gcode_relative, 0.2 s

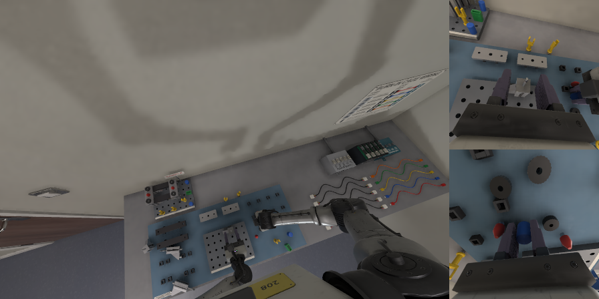R 158 -214 43, -1 0 -100, -100 2 1, 23. L 149 -32 140, 87 -4 -49, -5 -100 0, 44. Base. Camera 218 -19 1009, 41 -13 -90, -30 -95 0

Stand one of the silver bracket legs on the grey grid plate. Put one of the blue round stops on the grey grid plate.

T1 G91 G1 X0.3 Y9.8 Z16.0 A0.0 B0.0 C0.0 S0.0
T2 G91 G1 X-7.2 Y11.3 Z6.2 A0.3 B4.7 C-5.4 S43.6
